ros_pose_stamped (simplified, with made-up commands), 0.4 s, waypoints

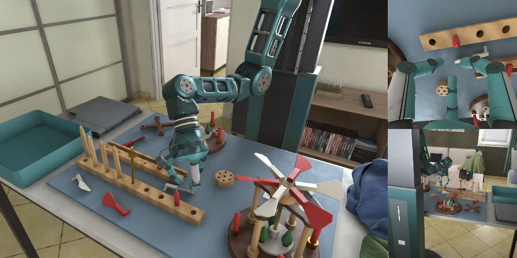R 458 -90 96, 0 0 -100, -64 -77 0, 34, tips 0 -26 151, 22 12 151, -22 13 151. Base. Camera 892 179 566, -74 -43 -52, -51 86 1
pose: {position: {x: 0.4578, y: -0.0904, z: 0.0962}, orientation: {x: 0.940, y: -0.341, z: -0.002, w: 0.000}}
gripper: {position: 0.0343}
thumb: {thumb_x: 0.0000, thumb_y: -0.0262, thumb_z: 0.1513}
index: {index_x: 0.0216, index_y: 0.0124, index_z: 0.1510}
middle: {middle_x: -0.0219, middle_y: 0.0127, middle_z: 0.1508}
base: {forward: 0.0000, left: 0.0000, turn_left: 0.000}

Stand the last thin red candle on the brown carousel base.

pose: {position: {x: 0.4971, y: -0.1039, z: 0.1082}, orientation: {x: 0.940, y: -0.341, z: 0.000, w: 0.000}}
gripper: {position: 0.0281}
thumb: {thumb_x: 0.0000, thumb_y: -0.0207, thumb_z: 0.1503}
index: {index_x: 0.0173, index_y: 0.0098, index_z: 0.1503}
middle: {middle_x: -0.0175, middle_y: 0.0104, middle_z: 0.1501}
